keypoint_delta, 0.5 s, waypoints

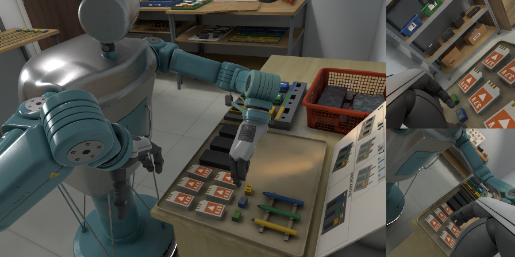R -132 365 389, -1 100 0, 33 1 95, 96, tips 15 -12 123, 21 106 124, 4 106 125. L 74 494 544, 0 100 1, 44 -1 90, 18, tips 15 -24 125, 15 -70 126, 6 -44 74. Base. Camera 1317, -5 54 84, 100 9 0

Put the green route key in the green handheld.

R500501500500499500500499500t500500500i500500500 L478520428501500503497500495t500500500i500500500m500500500 B500500500
